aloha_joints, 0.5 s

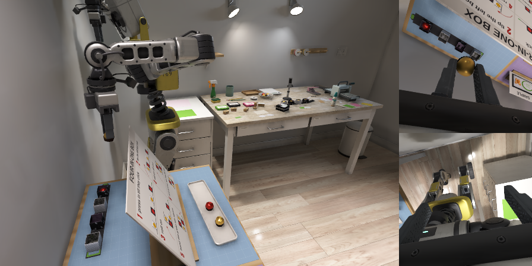R joints 157 47 -99 115 -31 107 -107, 228 -169 1310, 0 0 -100, 0 -100 0, 110. L joints 67 133 -63 121 107 -85 9, 175 522 1102, 7 3 -100, -30 95 1, 26. Torso joints 468. Base. Camera 80 1128 1372, -25 -86 -44, -96 28 -1
[1.165, 2.324, -1.106, 2.108, 1.864, -1.491, 0.155, 0.24, 2.733, 0.823, -1.729, 2.003, -0.546, 1.859, -1.864, 1.00, 0.468, 0.000, 0.000, 0.000]

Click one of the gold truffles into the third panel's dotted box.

[1.013, 1.992, -1.330, 2.027, 1.725, -1.206, 0.329, 0.23, 2.732, 0.824, -1.729, 2.006, -0.547, 1.858, -1.864, 1.00, 0.469, 0.000, 0.000, 0.000]
